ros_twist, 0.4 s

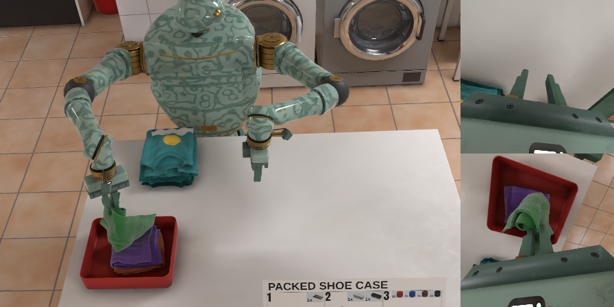R 700 -225 196, 19 0 -98, 48 -87 9, 10. L 547 179 162, 1 -9 -100, 100 9 0, 36. Base. Camera 1758 224 1455, -71 -7 -71, -2 100 -8

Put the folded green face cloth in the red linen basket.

right_twist: {linear: {x: 0.006, y: -0.004, z: -0.055}, angular: {x: 0.00, y: 0.00, z: -0.03}}
right_gripper: {position: 0.005}
left_twist: {linear: {x: 0.000, y: 0.000, z: 0.000}, angular: {x: 0.00, y: 0.00, z: 0.00}}
left_gripper: {position: 0.036}
cmd_vel: {linear: {x: 0.000, y: 0.000}, angular: {z: 0.000}}
